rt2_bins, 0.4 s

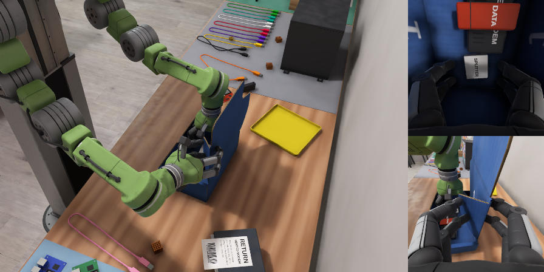R 581 -86 182, 16 93 -33, 98 -12 14, 35, tips 18 -30 146, 18 21 145, -18 19 145, -18 -20 145. L 511 71 18, 1 -3 -100, -100 -3 -1, 78, tips 19 47 147, 18 -47 147, -18 -49 147, -18 52 146. Base. Camera 827 -660 891, -29 63 -72, 90 44 3

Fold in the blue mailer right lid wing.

0 125 100 125 128 127 128 172 128 127 129 128 140 131 128 139 130 128 115 130 128 128 134 128 128 128 96 128 128 128 128 128 128 128 128 128 128 126 128 128 128 128
